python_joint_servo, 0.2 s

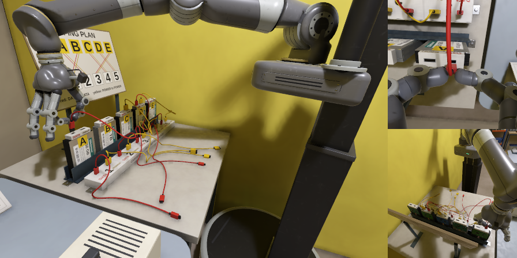R joints -37 79 24 33 -52 92 -86, 590 515 208, -8 -7 -99, -33 94 -4, 7, tips 0 -17 158, 30 95 176, 0 13 160, -30 94 176. Torso joints 863. Base. Camera -54 755 454, 52 -76 -39, -80 -59 8
arm.servo_j([-0.653, 1.380, 0.421, 0.571, -0.900, 1.609, -1.500])
arm.gripper.move(0.007)
arm.move_thumb(0.000, -0.017, 0.158)
arm.move_index(0.030, 0.095, 0.176)
arm.move_middle(0.000, 0.013, 0.160)
arm.move_ring(-0.030, 0.094, 0.176)
torso.move(0.863)
base.move(0.000, 0.000, 0.000)

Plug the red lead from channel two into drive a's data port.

arm.servo_j([-0.664, 1.402, 0.414, 0.529, -0.903, 1.657, -1.523])
arm.gripper.move(0.000)
arm.move_thumb(0.000, -0.005, 0.151)
arm.move_index(0.030, 0.095, 0.175)
arm.move_middle(0.000, -0.006, 0.149)
arm.move_ring(-0.030, 0.095, 0.176)
